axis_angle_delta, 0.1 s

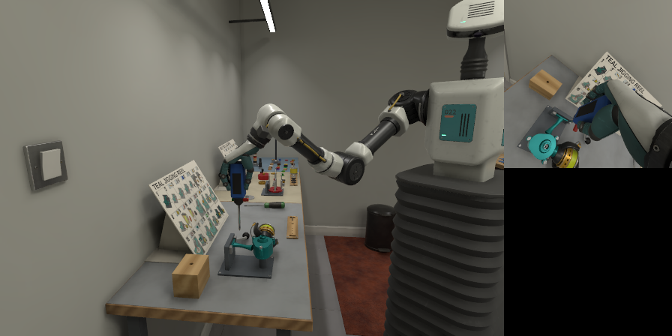R 616 -373 1065, -1 -1 -100, 73 -68 0, 35, tips 16 23 124, 22 73 125, 4 73 126, -13 73 121, -28 69 109. Base. Camera 1080 329 1300, -58 -79 -21, -80 60 -2

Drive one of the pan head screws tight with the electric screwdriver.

position: 0.0 0.0 0.1; rotation: -0.86 0.51 -0.03 0.1; gripper: 2.1; thumb: 0.1 3.8 -1.5; index: -0.2 -2.4 -0.7; middle: 0.0 -1.3 -0.4; ring: 0.1 -0.6 -0.2; little: 0.0 0.0 0.0
base: -1.9 -1.6 0.5
